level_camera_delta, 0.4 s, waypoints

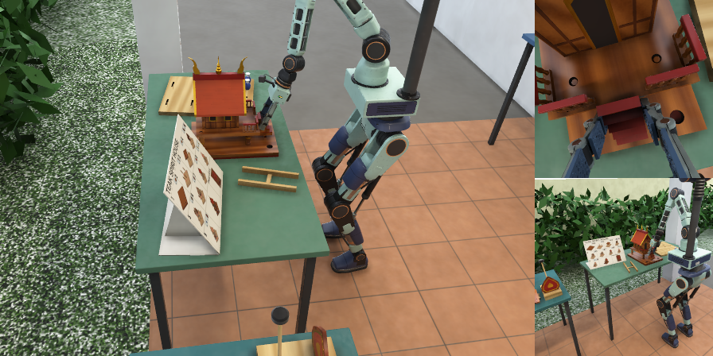R 19 1067 1682, -40 91 -5, -12 0 99, 49. Base. Camera 1903, 2 63 78, 100 -4 0

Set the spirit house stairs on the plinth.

R503502504500500500491 B500500500
